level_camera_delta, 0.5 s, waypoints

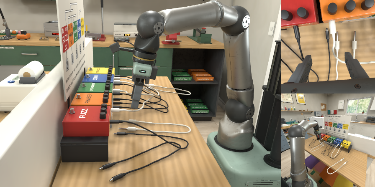R -9 286 706, -17 99 0, -3 0 100, 63. Camera 409, 1 35 94, 100 -3 0

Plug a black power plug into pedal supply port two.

R503515486500499514458
